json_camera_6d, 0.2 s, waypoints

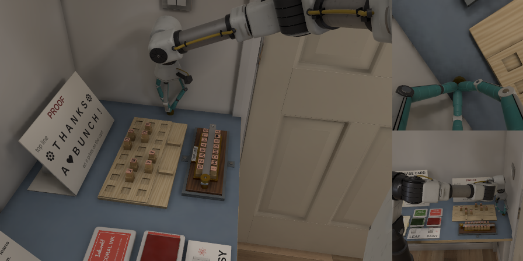R -89 -79 1129, -2 65 76, -94 25 -24, 1, tips 0 -7 200, 6 4 200, -6 4 200. Base. Camera 691, 5 -77 -64
{"arm": {"position": [-0.089, -0.079, 1.129], "rotation": [0.349, 0.720, -0.600, -0.937, 0.253, -0.241], "gripper": 0.001, "thumb": [0.000, -0.007, 0.200], "index": [0.006, 0.004, 0.200], "middle": [-0.006, 0.004, 0.200]}, "base": [0.000, 0.000, 0.000]}

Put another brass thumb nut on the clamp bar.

{"arm": {"position": [-0.088, -0.075, 1.133], "rotation": [0.349, 0.721, -0.598, -0.937, 0.253, -0.242], "gripper": 0.000, "thumb": [0.000, -0.007, 0.199], "index": [0.005, 0.004, 0.200], "middle": [-0.006, 0.004, 0.200]}, "base": [0.000, 0.000, 0.000]}
